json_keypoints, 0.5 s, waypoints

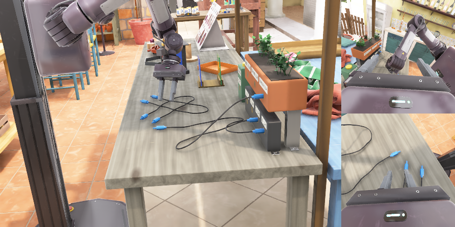R 385 -177 885, -30 -45 -84, -83 56 0, 34. L 449 81 1235, -6 -98 -19, -98 2 18, 110. Base. Camera 155 -1510 1342, 17 92 -36, 98 -21 -8
{"right": {"points": [421.6, -123.0, 985.9, 407.4, -192.3, 885.3, 362.8, -162.3, 885.3]}, "left": {"points": [455.8, 198.1, 1258.3, 385.1, 81.9, 1247.1, 512.8, 79.2, 1223.2]}, "base": [0.0, 0.0, 0.000]}

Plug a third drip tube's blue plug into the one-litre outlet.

{"right": {"points": [412.7, -111.8, 955.6, 383.6, -179.5, 857.2, 345.5, -141.5, 857.0]}, "left": {"points": [455.9, 197.5, 1258.7, 385.2, 81.3, 1247.4, 512.9, 78.7, 1223.3]}, "base": [-0.1, 0.1, 0.000]}
